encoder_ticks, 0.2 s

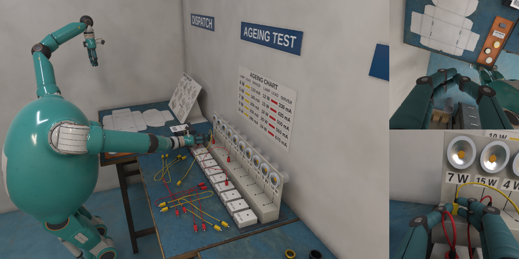R joints 81 12 -93 44 -17 -68 -158, 749 -67 80, 97 -23 -1, -22 -96 17, 6, tips 0 -10 145, 12 13 146, -12 13 147. L joints 21 131 8 75 -52 112 -91, 329 511 466, 0 0 -100, 0 -100 0, 0, tips 0 6 145, 12 -3 146, -12 -3 146. Torso joints 461. Base. Camera -40 -1202 824, 47 76 -45, 84 -54 -3
2975,2184,987,2543,1858,1279,254,6,0,-10,145,12,13,146,-12,13,147,2291,3540,2133,2897,1455,3324,1012,0,0,6,145,12,-3,146,-12,-3,146,461,0,0,2048

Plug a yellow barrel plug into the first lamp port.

2978,2196,990,2565,1866,1273,246,0,0,-1,141,12,7,144,-12,3,144,2292,3541,2135,2895,1455,3326,1011,0,0,4,144,12,-2,146,-12,-2,146,460,0,0,2048
